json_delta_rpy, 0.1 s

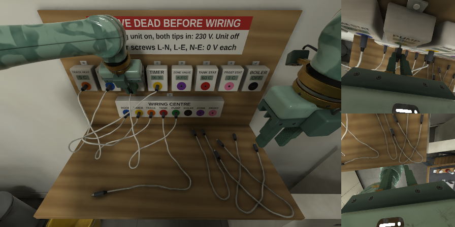R 344 -206 366, 14 2 -99, 8 -100 -1, 32. L 593 136 338, 45 -2 -89, -1 -100 2, 12. Base. Head 0 39. Camera 150 0 592, 78 0 -63, 0 -100 0

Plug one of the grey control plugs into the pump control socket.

{"left": {"position": {"x": 4.8, "y": -0.1, "z": 0.0}, "rotation": {"roll": 0.0, "pitch": 0.1, "yaw": -0.2}, "grip": 0.00}}
